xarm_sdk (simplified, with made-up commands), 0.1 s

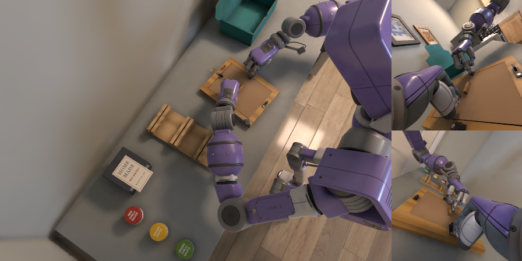R 466 -139 854, 19 38 -91, 39 82 42, 0, tips 21 44 80, 17 48 125, 6 44 74, -10 40 66. L 496 -39 848, 16 -43 -89, -30 83 -46, 0, tips 21 -44 81, 17 -49 125, 6 -43 74, -10 -40 66. Base. Camera 336 468 1806, 19 -29 -94, -86 -51 -2
right.set_servo_cartesian([465.9, -139.2, 853.7, 155.1, 0.6, 154.6])
right.set_gripper_position(0)
right.move_thumb(21.0, 44.0, 80.3)
right.move_index(17.1, 47.9, 124.6)
right.move_middle(5.8, 43.6, 74.1)
right.move_ring(-9.9, 40.2, 66.2)
left.set_servo_cartesian([496.0, -38.5, 847.8, -152.4, 0.3, -160.2])
left.set_gripper_position(0)
left.move_thumb(21.1, -43.9, 80.7)
left.move_index(16.9, -49.4, 125.0)
left.move_middle(5.9, -43.3, 74.5)
left.move_ring(-10.1, -40.1, 66.0)
base.move(0.0, 0.0, 0.0)

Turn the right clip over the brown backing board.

right.set_servo_cartesian([461.3, -135.6, 852.6, 155.1, 0.1, 154.9])
right.move_thumb(21.7, 44.7, 80.7)
right.move_index(15.5, 53.1, 125.9)
right.move_middle(5.8, 43.6, 74.0)
right.move_ring(-9.9, 40.2, 66.4)
left.set_servo_cartesian([494.4, -35.7, 824.3, -154.8, 0.0, -160.3])
left.move_thumb(21.8, -44.1, 80.1)
left.move_index(20.4, -32.3, 117.4)
left.move_middle(5.7, -43.7, 74.6)
left.move_ring(-10.2, -40.1, 65.9)
base.move(-0.2, -0.1, 0.0)
